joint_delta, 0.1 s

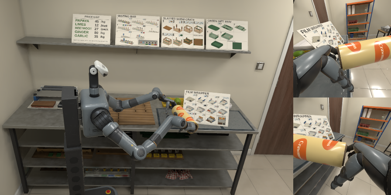R joints 37 29 -22 92 35 -61 50, 724 -122 163, 16 50 -85, 99 -12 12, 67, tips 17 -13 122, 28 98 125, 6 44 75, -13 40 67. L joints 35 27 -13 92 37 -66 41, 720 165 164, 14 -51 -85, -99 -11 -9, 72, tips 17 13 122, 29 -107 123, 6 -44 75, -13 -40 67. Torso joints 676. Base. Camera -56 -1443 1131, 28 86 -43, 96 -29 6

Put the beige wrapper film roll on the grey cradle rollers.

R500502500505500502496499t500501500i500499500m500500500r500500500 L500500497505498501498501t500500500i501495498m500500500r500500500 B500500480
